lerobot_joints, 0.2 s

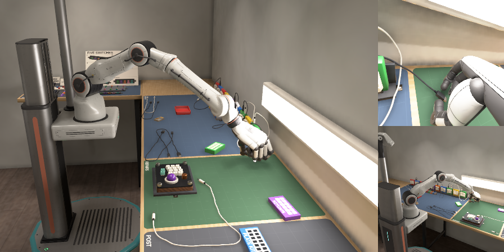R joints 30 57 66 15 22 -12, 809 -359 10, 14 19 -97, 80 -60 0, 14, tips 24 41 155, 24 92 157, 9 62 105, -14 57 94, -30 55 84. Torso joints 498. Base. Camera 350 -1652 659, 12 93 -35, 99 -12 1
{"j1.pos": 30.2, "j2.pos": 56.9, "j3.pos": 66.0, "j4.pos": 15.4, "j5.pos": 22.5, "j6.pos": -11.9, "grip.pos": 11, "thumb_x.pos": 24.3, "thumb_y.pos": 41.2, "thumb_z.pos": 154.6, "index_x.pos": 24.3, "index_y.pos": 92.0, "index_z.pos": 156.8, "middle_x.pos": 9.1, "middle_y.pos": 61.7, "middle_z.pos": 105.0, "ring_x.pos": -14.0, "ring_y.pos": 57.3, "ring_z.pos": 93.9, "little_x.pos": -30.2, "little_y.pos": 55.4, "little_z.pos": 84.5, "t1.pos": 498.4, "forward.pos": 0.0, "left.pos": 0.0, "turn_left.pos": 0.0}

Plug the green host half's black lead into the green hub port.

{"j1.pos": 30.3, "j2.pos": 57.4, "j3.pos": 66.0, "j4.pos": 16.4, "j5.pos": 21.9, "j6.pos": -12.7, "grip.pos": 11, "thumb_x.pos": 24.2, "thumb_y.pos": 41.1, "thumb_z.pos": 154.6, "index_x.pos": 24.1, "index_y.pos": 92.5, "index_z.pos": 156.8, "middle_x.pos": 9.1, "middle_y.pos": 61.8, "middle_z.pos": 104.9, "ring_x.pos": -14.1, "ring_y.pos": 57.4, "ring_z.pos": 93.9, "little_x.pos": -29.6, "little_y.pos": 55.4, "little_z.pos": 84.1, "t1.pos": 498.4, "forward.pos": 0.0, "left.pos": -0.2, "turn_left.pos": 0.0}
